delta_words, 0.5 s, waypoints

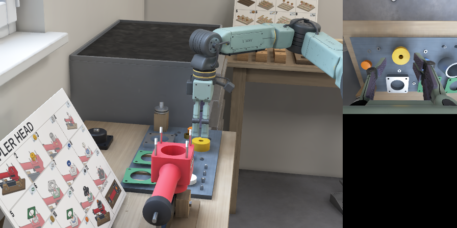R 101 563 1436, 0 100 0, -15 0 -99, 67. Base. Camera 628, 1 34 94, 100 -3 0

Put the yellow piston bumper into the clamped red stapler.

R down 28 near 3 tipaway 0 B500500500
